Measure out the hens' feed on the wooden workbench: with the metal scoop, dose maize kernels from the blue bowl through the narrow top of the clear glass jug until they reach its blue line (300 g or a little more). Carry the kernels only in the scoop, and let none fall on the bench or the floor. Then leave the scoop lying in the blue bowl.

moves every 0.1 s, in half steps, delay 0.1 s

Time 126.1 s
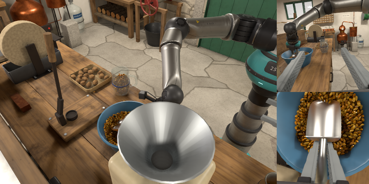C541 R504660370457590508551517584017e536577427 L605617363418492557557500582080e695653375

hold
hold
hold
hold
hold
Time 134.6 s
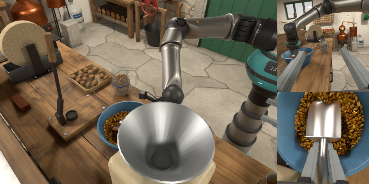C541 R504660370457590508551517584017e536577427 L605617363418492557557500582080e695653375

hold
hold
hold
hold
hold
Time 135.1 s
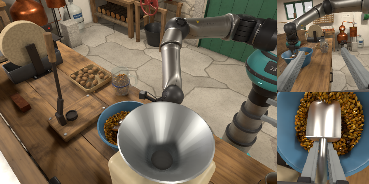C541 R504660370457590508551517584017e536577427 L605617363418492557557500582080e695653375

hold
hold
hold
hold
hold
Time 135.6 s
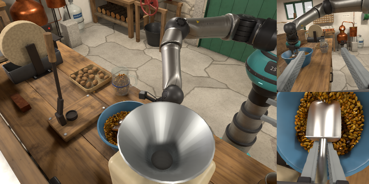C541 R504660370457590508551517584017e536577427 L605617363418492557557500582080e695653375

hold
hold
hold
hold
hold
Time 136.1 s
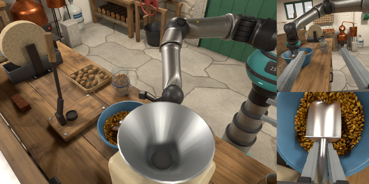C541 R504660370457590508551517584017e536577427 L605617363418492557557500582080e695653375

R500502500
R500504500500500500517
R500506500
hold
hold
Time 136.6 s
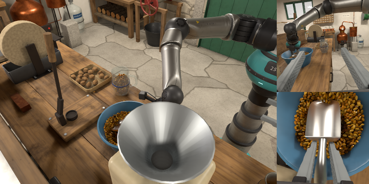C541 R504661370457590508552517584030e536577427 L605617363418492557557500582080e695653375

R500498500
R503494500
R506486500
R511476498
R516466496
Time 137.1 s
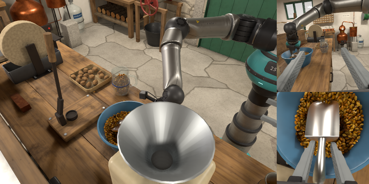C541 R504660370457590508551517584034e536576427 L605617363418492557557500582080e695653375

R520452495
R526440495500500500540
R526430495500500500540
R526422495500500500540
R527414497500500497532e511450506
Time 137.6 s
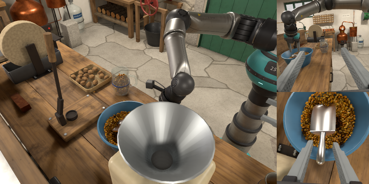C541 R510645368457590508551518584048e536569429 L605617363418492557557500582080e695653375

R528408498e512450508
R532410505
R533416515
R539420527
R544428538
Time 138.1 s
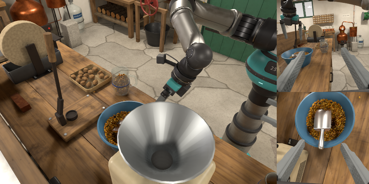C541 R519618370457590507551517584080e540555435 L605617363418492557557500582080e695653375

R541438541
R534450537
R525466526
R518478516
R508490509
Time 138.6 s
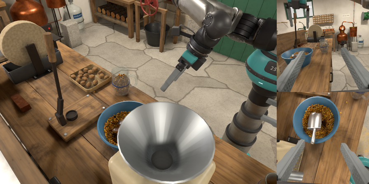C541 R528604379457590508551517584080e541550443 L605617363418492557557500582080e695653375

hold
hold
hold
hold
hold
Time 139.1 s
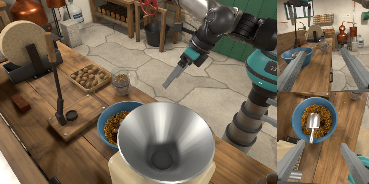C541 R529603380457590508551517584080e541550443 L605617363418492557557500582080e695653375

hold
hold
hold
hold
hold
